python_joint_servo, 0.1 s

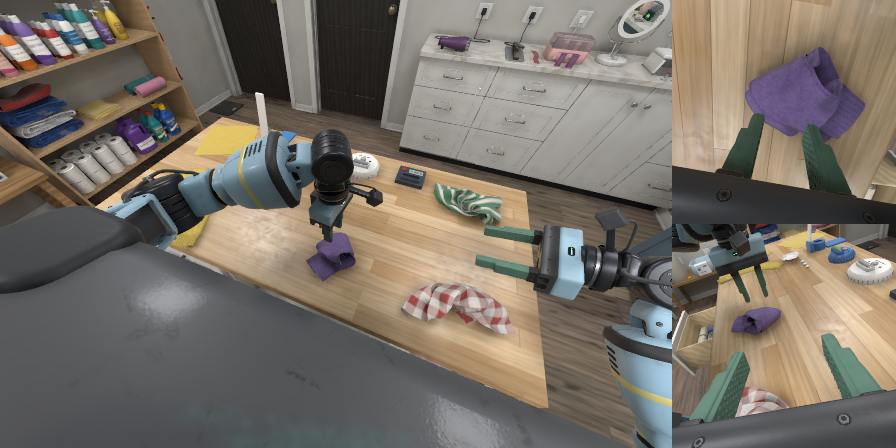R joints 37 28 -7 110 -88 79 -48, 464 -143 1017, 17 92 -34, 98 -18 -2, 68. L joints 76 34 -62 108 67 -105 149, 449 161 930, 1 0 -100, -100 9 -1, 37. Torso joints 472. Base. Head 22 52. Camera 139 28 1385, 57 23 -79, 38 -93 0
right.servo_j([0.651, 0.480, -0.124, 1.914, -1.539, 1.385, -0.834])
right.gripper.move(0.068)
left.servo_j([1.321, 0.600, -1.085, 1.886, 1.161, -1.833, 2.593])
left.gripper.move(0.037)
torso.move(0.472)
base.move(0.000, 0.000, 0.000)
head.move(0.384, 0.907)

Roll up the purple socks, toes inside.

left.servo_j([1.328, 0.594, -1.100, 1.877, 1.161, -1.821, 2.491])
